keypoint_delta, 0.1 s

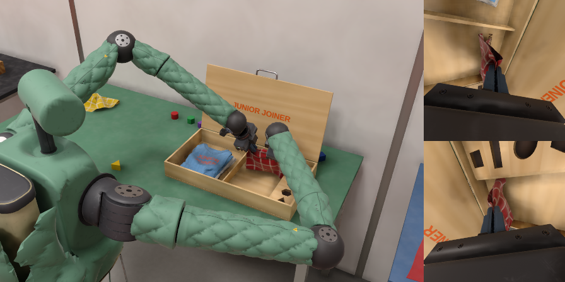R 259 1030 1414, 12 84 53, -42 53 -74, 3. L 171 1031 1466, 41 84 37, 42 -53 74, 3. Base. Camera 1172, 0 56 83, 100 0 0

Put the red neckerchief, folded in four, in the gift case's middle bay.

R491510484502497503498502496 L490509483502499504498504497 B500500500
